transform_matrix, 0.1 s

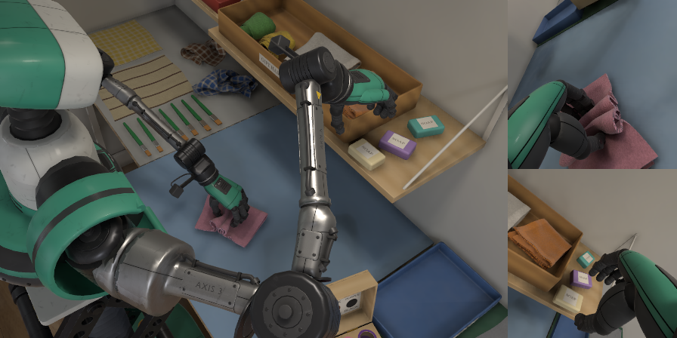R 499 -222 503, 21 -1 -98, 98 -1 21, 61, tips 15 9 124, 21 85 125, 4 85 125, -13 86 121, -28 88 109. L 359 21 19, 0 -1 -100, -50 86 -1, 28, tips 15 -26 124, 21 -68 125, 4 -68 125, -13 -69 122, -28 -71 109. Base. Camera -26 -653 1092, 38 55 -75, 83 -56 1
right matrix: 0.009 0.978 0.211 0.499 1.000 -0.007 -0.007 -0.222 -0.005 0.211 -0.978 0.503; gripper: 0.061; thumb: 0.015 0.009 0.124; index: 0.021 0.085 0.125; middle: 0.004 0.085 0.125; ring: -0.013 0.086 0.121; little: -0.028 0.088 0.109
left matrix: -0.864 -0.503 0.002 0.359 -0.503 0.864 -0.008 0.021 0.002 -0.008 -1.000 0.019; gripper: 0.028; thumb: 0.015 -0.026 0.124; index: 0.021 -0.068 0.125; middle: 0.004 -0.068 0.125; ring: -0.013 -0.069 0.122; little: -0.028 -0.071 0.109
base: 0.000 0.000 0.000

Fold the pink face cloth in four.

right matrix: 0.009 0.978 0.210 0.499 1.000 -0.007 -0.007 -0.222 -0.005 0.210 -0.978 0.503; gripper: 0.062; middle: 0.004 0.085 0.126; ring: -0.013 0.085 0.121
left matrix: -0.863 -0.505 0.000 0.359 -0.505 0.863 -0.002 0.022 0.001 -0.002 -1.000 0.016; gripper: 0.036; thumb: 0.016 -0.020 0.125; index: 0.021 -0.071 0.125; middle: 0.004 -0.070 0.126; ring: -0.013 -0.070 0.122; little: -0.028 -0.072 0.109
